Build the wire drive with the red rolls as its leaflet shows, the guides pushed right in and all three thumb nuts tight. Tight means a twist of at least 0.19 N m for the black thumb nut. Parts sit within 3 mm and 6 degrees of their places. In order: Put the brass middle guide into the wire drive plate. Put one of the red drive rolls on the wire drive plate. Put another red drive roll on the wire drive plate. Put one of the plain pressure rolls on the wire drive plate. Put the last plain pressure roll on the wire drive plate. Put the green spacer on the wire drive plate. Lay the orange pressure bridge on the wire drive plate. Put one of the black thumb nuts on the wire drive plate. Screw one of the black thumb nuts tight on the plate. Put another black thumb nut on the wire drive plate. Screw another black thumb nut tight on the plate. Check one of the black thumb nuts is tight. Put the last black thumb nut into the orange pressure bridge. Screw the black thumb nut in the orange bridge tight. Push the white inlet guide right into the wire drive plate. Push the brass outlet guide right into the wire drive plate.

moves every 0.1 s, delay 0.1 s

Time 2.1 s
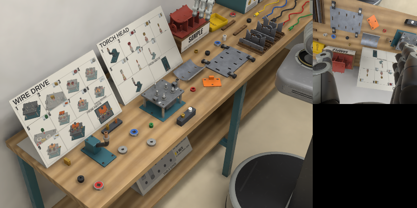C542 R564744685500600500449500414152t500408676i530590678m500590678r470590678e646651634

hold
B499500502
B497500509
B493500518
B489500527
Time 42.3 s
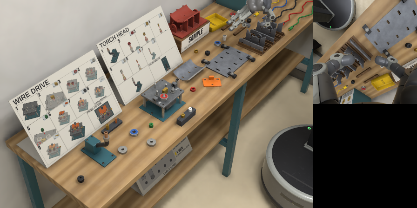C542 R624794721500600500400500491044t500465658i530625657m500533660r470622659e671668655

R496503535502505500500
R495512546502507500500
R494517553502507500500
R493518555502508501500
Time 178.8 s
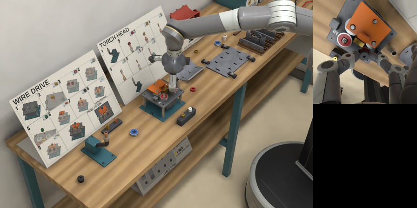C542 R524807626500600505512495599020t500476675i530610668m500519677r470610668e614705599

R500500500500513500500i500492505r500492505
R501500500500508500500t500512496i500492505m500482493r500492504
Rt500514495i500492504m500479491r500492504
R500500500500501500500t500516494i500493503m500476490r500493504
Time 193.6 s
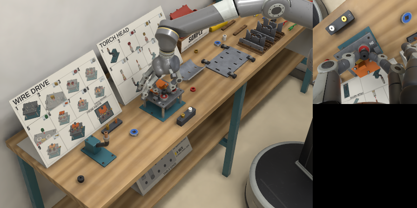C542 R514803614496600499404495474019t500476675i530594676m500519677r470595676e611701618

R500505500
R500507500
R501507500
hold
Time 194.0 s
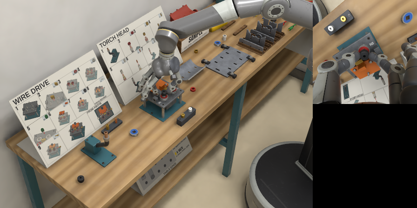C542 R514805614495600499404495474019t500476675i530594676m500519677r470595676e610702618

R500501500
hold
hold
R500500500500521500500
R500500500500542500500
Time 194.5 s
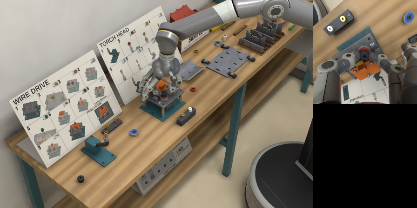C542 R514806614495600499402495478019t500477675i530594676m500519677r470595676e610703618

R500500500500549500500
R500500500500549500500e501507480
R500500500500549500500
R500500500501545500500
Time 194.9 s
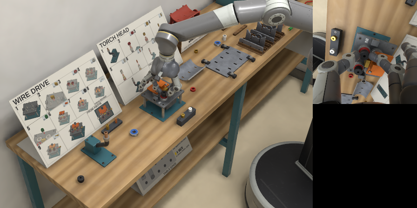C542 R514806614496600502414495551019t500476675i530594676m500519677r470595676e611705611

R500500500500527500500
R500500500500509500500
hold
hold
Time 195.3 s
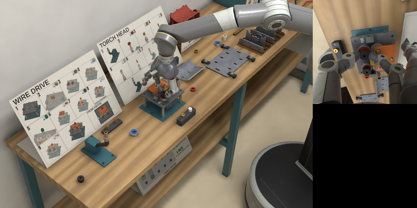C542 R514806614497600504436495577019t500477675i530594676m500519677r470595676e611707607

Rt500508497m500488496
R500498500500497501500t500503499m500496499
R500495500502481503500t500499500m500501500
R501491499504463504500t500498500m500502500
R501492500503456503500t500498500m500502500
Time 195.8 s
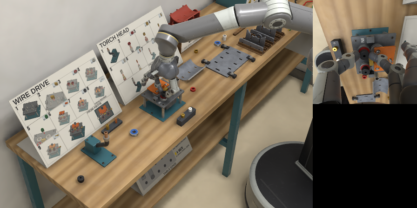C542 R514805614495600504427493568021t500475675i530594676m500520678r470595676e612705607

R501497501501455501500
R500501501500455500500t500499500i500514493m500503500r500513493
R500501500499455500500i500520489m500503500r500520489
R500500500499455500500i500520488m500503500r500520488
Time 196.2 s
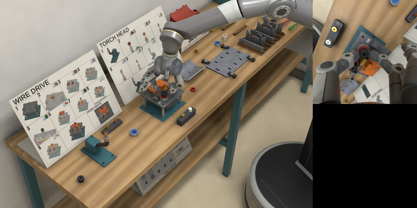C542 R515803614489599501401489505025t500474675i530597675m500522678r470597675e614698613

R500501501500455500500i500516489r500516489
R499502501500456500500t500499500i500512491r500511491
R500503500500459500500
R500502500500474500500i500504496
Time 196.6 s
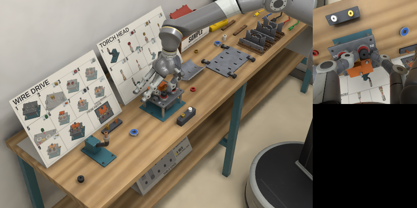C542 R514804614491599494421489440028t500473675i530620661m500525678r470620661e612698622

Rr500502498
R500500500
Rr500501499
Rt500503500m500496500
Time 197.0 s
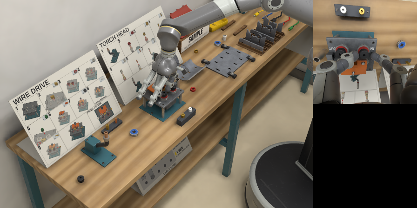C542 R514804614493599492436489424029t500473675i530624657m500525678r470624657e611699625

R500500500500501500500t500504500m500495500
R501500500500505500500
R501500500500521500500t500504500m500495500
R500500499500538500500t500499500m500499500
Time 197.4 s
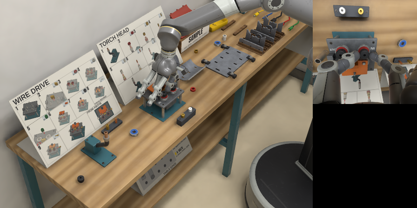C542 R515804614492599492431489429022t500476676i530624657m500521678r470624657e611699625

R500500499500547500500t500502499i500499501m500494498r500498502
R501500499500549500500t500506498i500495504m500489496r500494505
R500500499500549500500t500510497i500493506m500486495r500493506
R500500500500549500500i500492506m500487495r500492506
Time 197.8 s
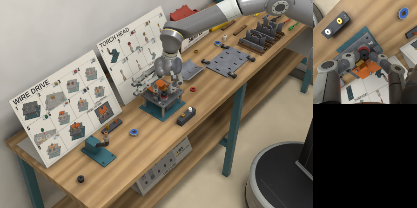C542 R515804614489599499401489492019t500476675i530622659m500519678r470621660e613698617

R500500500500550500500t500509497i500492506m500487495r500492506
R500500500500550500500t500509497i500492506r500492506
R500501500500550500500i500492505r500492505
R499501500500551500500i500492505r500492505
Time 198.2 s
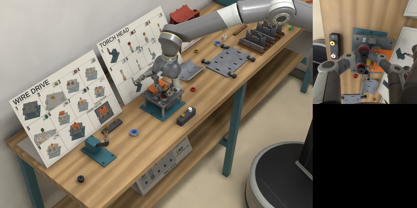C542 R515804614492599506424490564018t500477675i530612666m500518677r470612667e613701607

R499501500501551500500i500492505r500492505
R499501500501552499500i500492504r500492505
R499501500500551500500i500492504r500492505
R500501500500551500500t500507498i500493504m500492497r500493503
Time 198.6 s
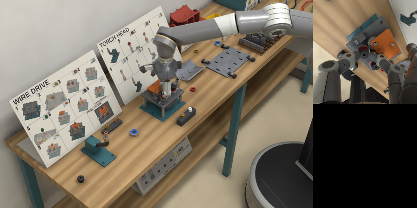C542 R514804614499599511492489599017t500477675i530602672m500518677r470602673e611710602

R500501501500551500500t500505499i500499501m500494499r500499500
R499501501500552500500i500505498m500495499r500505497
R500501501499551500500i500508496r500509495
R500501501499551500500i500508496r500509495
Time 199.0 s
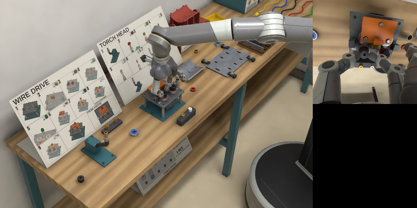C542 R515804614507599508565489575018t500477676i530602673m500518678r470601673e608719602

R500501501500552500500
R500501501500551500500i500504498r500504498
R500501501500551500500
R500501501499551500500
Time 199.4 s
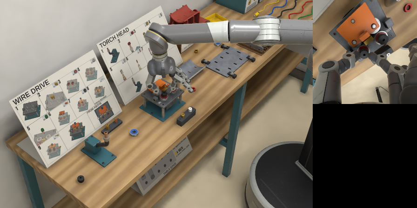C542 R514804614510599501599490506018t500477676i530609669m500518678r470609669e605725605

R501501501499538500500i500501499r500501499
R501501501500516500500
R500501500500503500500
hold
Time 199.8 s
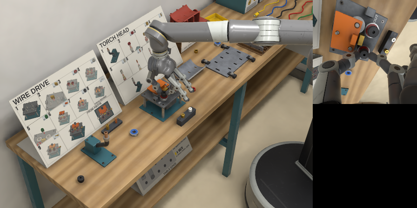C542 R514804614510599496592490463018t500476676i530610668m500518678r470610668e605725605

Rt500505498m500495498
R500500500500485500500t500502499m500498499
R500498500500464500500t500499500m500501500
R500497500500452500500t500498500m500502500
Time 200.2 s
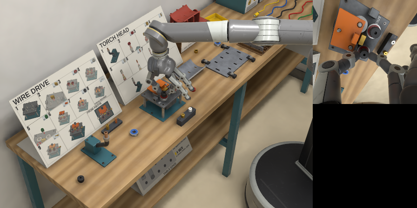C542 R514804614510599498597489478019t500476676i530610668m500518678r470610668e605725605

R501498500500448500500t500497500m500503500
R501499499500448500500t500496500m500504500e505494491
R500499499500449500500t500497500
R500499500500449500500t500499500i500506496m500503500r500506496
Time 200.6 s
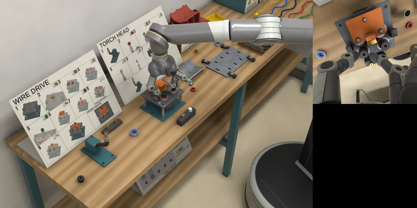C542 R515804614509599505583489554026t500473676i530610668m500522678r470610668e606723604

R500499500500448500500i500510493m500502500r500510493
R501499500500449501500t500501500i500511492m500502500r500511492
R501500499500449501500i500508493r500508494
R501500499500449500500r500505496
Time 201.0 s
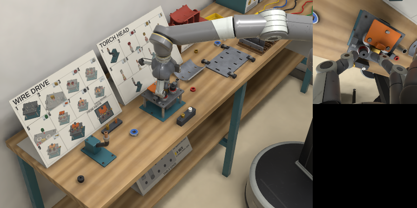C542 R514803614502599510519490598029t500472676i530621661m500524678r470620661e609716601

R501499501501449500500i500503497
R500499501500449500500i500503497r500501499
R501499500500449500500i500503497
R501500500500448500500i500503497
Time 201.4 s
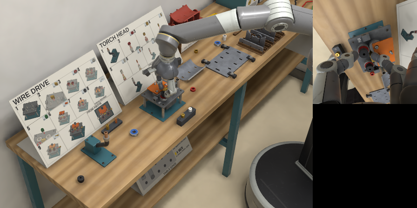C542 R515803614494599509444490582028t500473676i530620661m500525678r470624658e612706603

R500500500500449500500i500503497r500502498
R500499501500450500500i500503497
R500499501500450500500i500506494
R501500501499451500500
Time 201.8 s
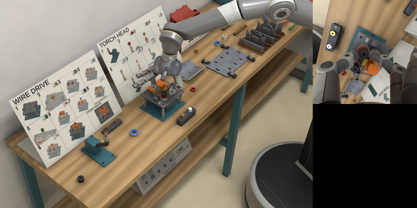C542 R514803614490599502402490517028t500473676i530617663m500525678r470623659e614699610

R500501501499451500500
R500502501500451500500
R500502500500451500500
R500502500500460500500
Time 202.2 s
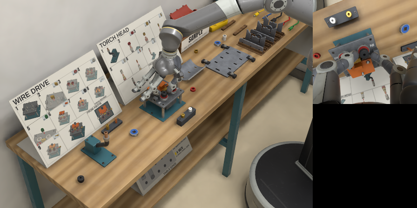C542 R515804614491599494418489444028t500473676i530619662m500525678r470623659e613698621

R500502501500479500500
hold
hold
hold
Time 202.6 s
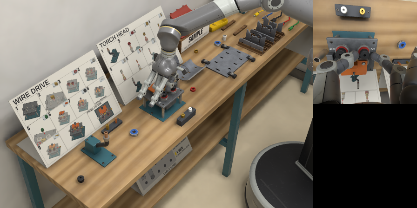C542 R515805614493599492436489424028t500473676i530619662m500525678r470623659e611699625

R499500500500501500500t500505500m500496500r500502498
R499500500500505500500
R500500499500522500500t500505500
R501499499500539500500t500499500m500496501
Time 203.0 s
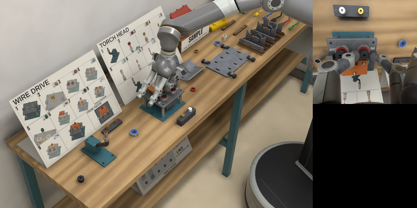C542 R514805614492599493430489429023t500476676i530619662m500522678r470622659e611699625

R501499498500546500500t500499500m500496501
R500500498500549500500t500503499m500498499
R500501500500549500500t500508498i500504497m500494497r500501499
R500501500500549500500t500511497i500499500m500489495r500496503
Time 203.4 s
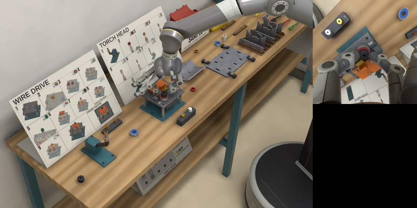C542 R514804614490599499401490492021t500475676i530619662m500520678r470622660e613698617

R500500500500549500500t500511496i500495504m500487495r500493506
R499500500501549500500t500511496i500492506m500486495r500492506
R499500500501549500500i500492506r500494504
R499500500500549500500t500510497i500492505r500495503
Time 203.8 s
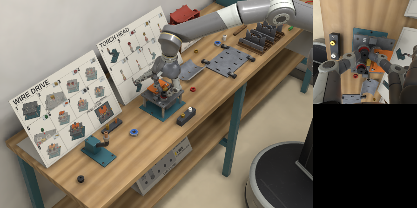C542 R515804614492599507423490563018t500477676i530614666m500519677r470613667e613702607

R499500501500549500500i500492505r500494504
R499501501500549500500i500492505r500492505
R499501501500549500500i500492505
R500500500500549500500
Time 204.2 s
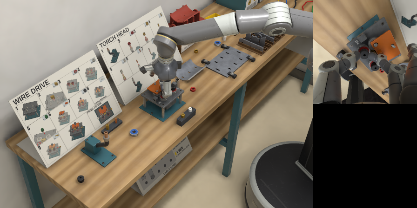C542 R514804614499599510488490599018t500477676i530605672m500518677r470605672e611710602

R500501501500549500500
R500501501500549500500i500498501m500488495r500498501
R500501501500549500500
R500501501500549500500
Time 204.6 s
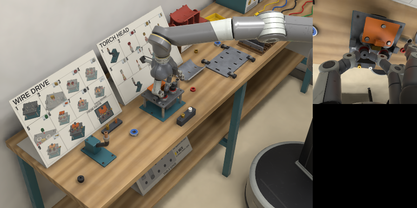C542 R514804614506599508559490580018t500477676i530600674m500518677r470602674e608718602

R500501501500549500500i500499500m500490497r500499500
R500501501500549500500t500508497i500500499m500492497
R501501501499549500500
R501501501499549500500
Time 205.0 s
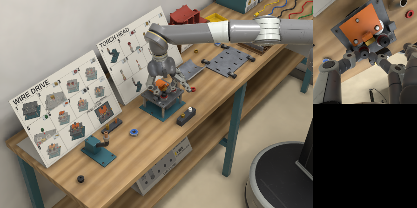C542 R514804614510599502598490517018t500477676i530599674m500519677r470600674e606724605

R501501501500549500500
R501501500500546500500e500503493
R501500500499529500500
R501500500499511500500
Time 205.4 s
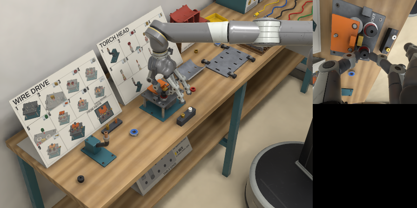C542 R514805614509599495586490450018t500477676i530600674m500519677r470600674e605726604

hold
hold
R500498499500478500500t500507498i500501500m500494499
R500497499500457500500t500503499m500498499
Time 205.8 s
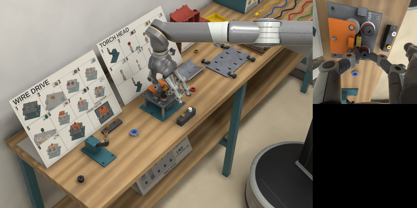C542 R514804614509599494586489450018t500477676i530600674m500518677r470600674e606726604

R500497499500450500500t500499500i500499500m500501500
R501499499500449500500t500497500i500499500m500504500
R501500499500449500500t500495500m500506501
R500500499500450500500
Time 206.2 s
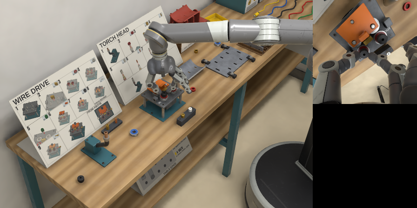C542 R514804614510599502597489523020t500476676i530599674m500519677r470600674e605725605

R500499500500451500500
R501500500500451500500i500510494m500502500r500510494
R501499500500451501500i500518490r500516490
R501499500500452500500i500519488m500502501r500516489
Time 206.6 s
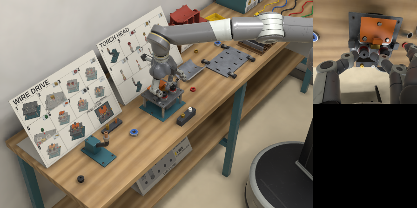C542 R515804614506599508554490584027t500473676i530604671m500523677r470605671e607720603

R500499500501451500500i500514490r500514489
R500500500500451500500r500510492
R501499499500451500500i500507494
R501499500500451501500i500505496r500504497
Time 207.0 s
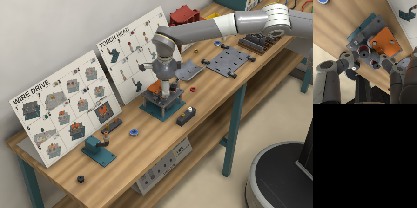C542 R514804614499599510481490598028t500473676i530619662m500525678r470622659e611711602

R501500500500451500500i500505496
R501500501500451500500
R500500501500451500500e503486513
R500499501500452500500i500502498
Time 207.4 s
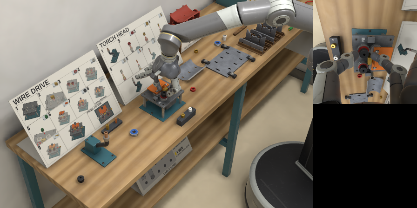C542 R515804614491599506419489557028t500473676i530623659m500525678r470625657e613702606

R500499500500452500500
R500499501500451500500
R500501501499451500500
R500502501499451500500
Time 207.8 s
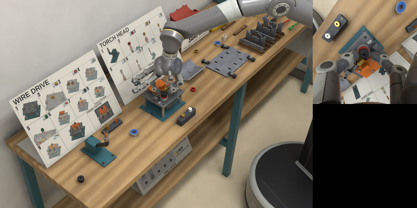C542 R514803614489599499402489485028t500473676i530623659m500525678r470625657e614698614

R500502501500452500500
R500502500500456500500
R500502500500472500500
R500501501500490500500
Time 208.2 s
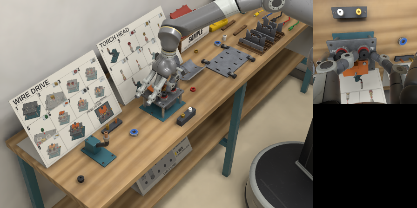C542 R515805614493599492433489426028t500473676i530623659m500525678r470625657e611699624

R500500500
hold
Rt500503500i500502498m500496500
R500500500500501500500t500505500m500495500
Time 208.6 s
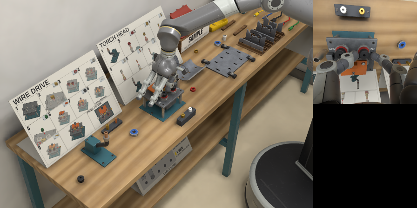C542 R514805614493599492436489424028t500473676i530623659m500525678r470625657e611699625

R500499500500504500500m500494500
R500499499500520500500t500499500m500494500
R501500499500538500500t500501499m500498499
R501500499500547500500t500505498i500501499m500493497r500497503
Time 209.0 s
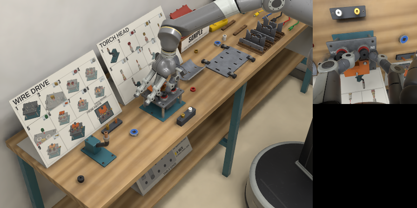C542 R514805614492599494421489439021t500475676i530622660m500520679r470625657e611699623

R500500500500549500500t500510497i500497502m500489495r500493506
R500500500500549500500t500511497i500493506m500486495r500493506
R500501499500549500500i500492506r500492506
R500501499500550500500t500508498i500494504m500490497r500492506
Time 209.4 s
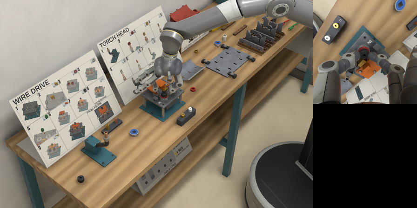C542 R515804614490599501401490510017t500477675i530615665m500518677r470619662e613698614

R500501500500549500500t500504499i500498501m500495499r500492506
R499501500500549500500i500499501r500493505
R499501500500549500500i500499501r500497502
R499502500500549500500i500499500r500500499
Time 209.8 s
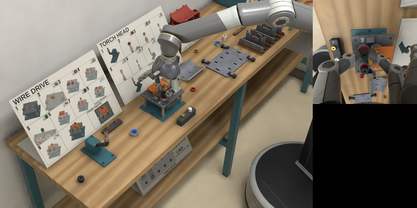C542 R515804614493599508436490576018t500477676i530612667m500518678r470610669e613703605

R499501500500549499500i500504497r500501499
R499501500500549499500i500503497
R499502500500549500500i500499500
R500501500500549500500t500505498i500499501m500494498
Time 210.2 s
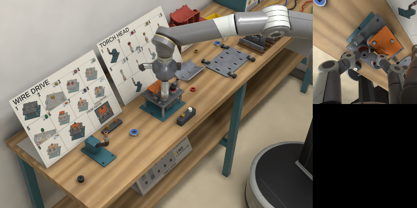C542 R514804614501599510506490599018t500477676i530613666m500518678r470610668e610712601

R500501501500550500500i500498501
R500502501500550500500
R500502501500549499500t500505499i500499500
R500502501499549499500
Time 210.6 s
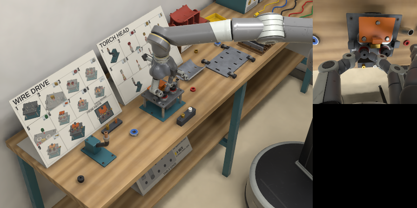C542 R514804614507599507573490567017t500477675i530610668m500518678r470610668e607720602

R500502501499549500500
R500502501500550500500
R501502501500550500500
R501502501499549500500
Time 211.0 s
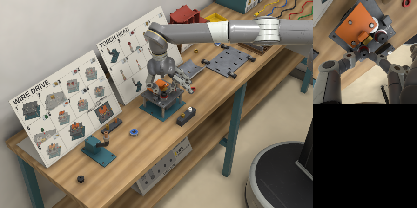C542 R514804614510599500599490498017t500477676i530611667m500518678r470610668e605725605

R501502500499548500500e500502494
R500502500500532500500
R500502500500512500500
hold
